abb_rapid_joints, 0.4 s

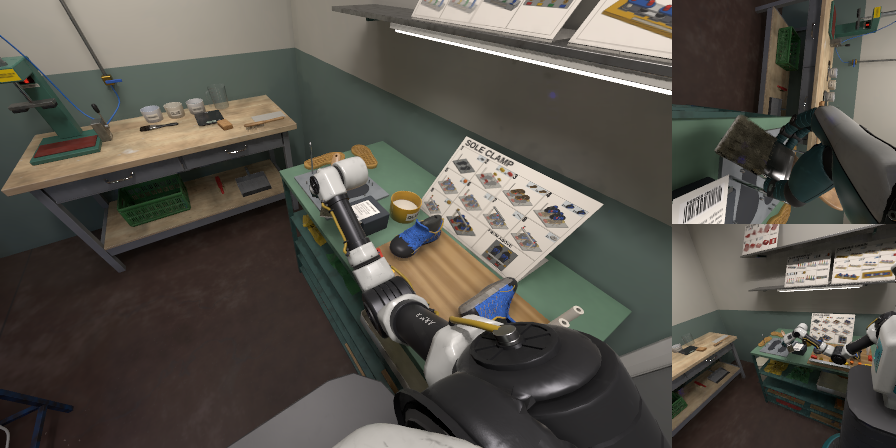R joints 33 13 89 14 -73 -60, 629 -346 160, 40 -51 -77, 71 70 -9, 45, tips 16 14 125, 25 73 126, 7 74 125, -10 43 56, -22 42 51. Torso joints 415. Base. Head -30 45. Camera 66 -45 670, 61 -35 -71, -50 -87 0
MoveAbsJ [32.7,12.8,88.6,13.6,-72.7,-60.1], vmax, fine, tool0;
g_MoveTo 45.0;
Set_thumb [15.9,13.6,124.5];
Set_index [24.5,73.3,125.6];
Set_middle [6.5,73.9,125.0];
Set_ring [-10.1,43.1,55.8];
Set_little [-22.0,42.0,51.0];
Set_torso [414.7];
Set_base [0.0,0.0,0.0];
Set_head [-30.0,44.9];

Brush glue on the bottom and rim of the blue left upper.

MoveAbsJ [36.8,5.4,77.7,19.8,-69.3,-73.1], vmax, fine, tool0;
g_MoveTo 30.2;
Set_thumb [17.3,45.6,117.2];
Set_index [22.8,58.2,122.5];
Set_middle [5.8,58.3,119.3];
Set_ring [-10.4,42.4,56.0];
Set_little [-21.5,41.6,51.0];
Set_base [0.1,0.1,0.0];
Set_head [-29.9,44.9];
